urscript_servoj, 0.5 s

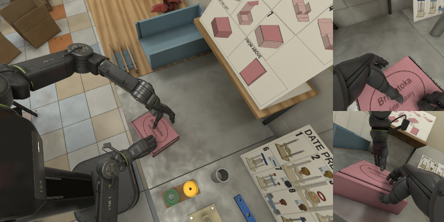R joints 17 26 -64 121 -24 -63 76, 432 22 883, 38 33 -86, 90 7 42, 41, tips 12 13 104, 17 68 105, 3 65 105, -11 65 102, -23 71 92. L joints 57 38 -73 97 56 -61 76, 528 69 885, -26 -47 -84, -94 -9 34, 81, tips 12 10 103, 17 -87 105, 4 -89 106, -10 -90 103, -24 -88 86. Torso joints 758. Base. Camera 464 -192 1641, 12 38 -92, 94 -34 -2
servoj([0.3036, 0.4606, -1.1115, 2.1159, -0.4137, -1.0978, 1.3191]) # right
rq_move(125) # right
set_thumb([0.012, 0.013, 0.104]) # right
set_index([0.017, 0.068, 0.105]) # right
set_middle([0.003, 0.065, 0.105]) # right
set_ring([-0.011, 0.065, 0.102]) # right
set_little([-0.023, 0.071, 0.092]) # right
servoj([0.9880, 0.6653, -1.2724, 1.6941, 0.9850, -1.0629, 1.3238]) # left
rq_move(0) # left
set_thumb([0.012, 0.010, 0.103]) # left
set_index([0.017, -0.087, 0.105]) # left
set_middle([0.004, -0.089, 0.106]) # left
set_ring([-0.010, -0.090, 0.103]) # left
set_little([-0.024, -0.088, 0.086]) # left
set_torso([0.758])
set_base([0.000, 0.000, 0.0000])

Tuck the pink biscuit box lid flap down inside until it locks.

servoj([0.3053, 0.4606, -1.1085, 2.1257, -0.4036, -1.1071, 1.3139]) # right
rq_move(120) # right
set_thumb([0.013, 0.013, 0.104]) # right
set_index([0.017, 0.069, 0.105]) # right
set_middle([0.003, 0.069, 0.105]) # right
set_ring([-0.010, 0.068, 0.102]) # right
set_little([-0.023, 0.071, 0.091]) # right
servoj([0.9873, 0.6629, -1.2729, 1.6921, 0.9813, -1.0620, 1.3256]) # left
set_index([0.018, -0.089, 0.104]) # left
set_ring([-0.010, -0.090, 0.102]) # left
set_little([-0.023, -0.088, 0.086]) # left
set_base([0.000, 0.000, 0.0001])
